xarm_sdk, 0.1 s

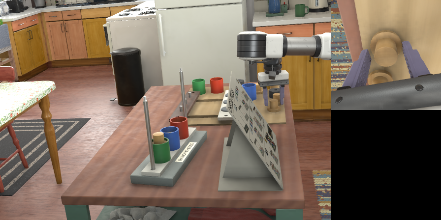R 518 -237 903, 0 0 -100, 98 19 0, 50. Base. Camera 530 1575 1501, 22 -92 -31, -98 -20 -10
arm.set_servo_cartesian([517.7, -237.4, 902.8, -179.9, -0.1, 101.0])
arm.set_gripper_position(390)
base.move(0.0, 0.0, 0.0)

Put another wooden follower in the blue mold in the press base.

arm.set_servo_cartesian([517.8, -237.7, 900.8, -180.0, 0.0, 101.0])
arm.set_gripper_position(228)
